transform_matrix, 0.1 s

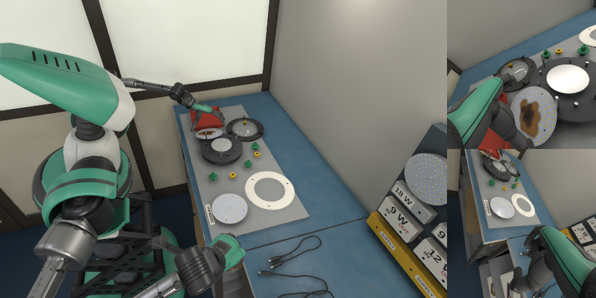R 360 -379 957, 1 0 -100, 72 70 1, 29, tips 16 16 107, 16 78 107, 6 43 74, -10 40 66, -22 39 59. L 481 303 860, 6 -27 -96, -100 -2 -6, 96, tips 15 30 112, 21 -123 113, 4 -124 114, -12 -125 110, -29 -120 89. Base. Camera 296 -664 1605, 19 72 -67, 96 -27 -1
right matrix: -0.697 0.717 0.008 0.360 0.717 0.698 0.000 -0.379 -0.006 0.006 -1.000 0.957; gripper: 0.029; thumb: 0.016 0.016 0.107; index: 0.016 0.078 0.107; middle: 0.006 0.043 0.074; ring: -0.010 0.040 0.066; little: -0.022 0.039 0.059
left matrix: 0.000 -0.998 0.058 0.481 -0.962 -0.016 -0.273 0.303 0.273 -0.056 -0.960 0.860; gripper: 0.096; thumb: 0.015 0.030 0.112; index: 0.021 -0.123 0.113; middle: 0.004 -0.124 0.114; ring: -0.012 -0.125 0.110; little: -0.029 -0.120 0.089
base: 0.000 0.000 0.000

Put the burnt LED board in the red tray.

right gripper: 0.030; thumb: 0.016 0.016 0.108; index: 0.015 0.078 0.107; ring: -0.010 0.040 0.065
left matrix: -0.009 -0.998 0.054 0.482 -0.962 -0.007 -0.274 0.302 0.274 -0.055 -0.960 0.856; thumb: 0.015 0.029 0.113; index: 0.021 -0.122 0.114; ring: -0.013 -0.124 0.111; little: -0.029 -0.120 0.090
